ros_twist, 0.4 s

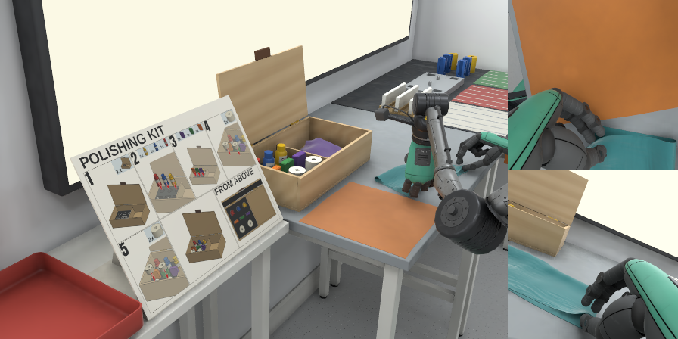R 379 -226 822, 60 22 -77, 80 -17 58, 7, tips 15 36 124, 24 58 125, 6 58 125, -10 41 66, -21 39 59. L 445 -10 830, 27 -58 -76, 31 -70 64, 8, tips 15 -35 124, 24 -58 125, 6 -58 125, -10 -40 66, -22 -39 59. Base. Camera 36 1218 1439, 53 -74 -42, -81 -58 0

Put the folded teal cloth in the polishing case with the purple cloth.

right_twist: {linear: {x: -0.007, y: 0.003, z: 0.011}, angular: {x: 0.00, y: 0.00, z: 0.00}}
right_gripper: {position: 0.019}
right_thumb: {thumb_x: 0.000, thumb_y: -0.013, thumb_z: 0.000}
right_index: {index_x: 0.000, index_y: 0.014, index_z: 0.000}
right_middle: {middle_x: 0.000, middle_y: 0.013, middle_z: 0.000}
right_ring: {ring_x: 0.000, ring_y: 0.000, ring_z: 0.000}
right_little: {little_x: 0.000, little_y: 0.000, little_z: 0.000}
left_twist: {linear: {x: 0.001, y: 0.010, z: 0.006}, angular: {x: 0.00, y: 0.00, z: 0.00}}
left_gripper: {position: 0.020}
left_thumb: {thumb_x: 0.000, thumb_y: 0.012, thumb_z: 0.000}
left_index: {index_x: 0.000, index_y: -0.012, index_z: 0.000}
left_middle: {middle_x: 0.000, middle_y: -0.010, middle_z: 0.000}
left_ring: {ring_x: 0.000, ring_y: 0.000, ring_z: 0.000}
left_little: {little_x: 0.000, little_y: 0.000, little_z: 0.000}
cmd_vel: {linear: {x: 0.000, y: 0.000}, angular: {z: 0.000}}
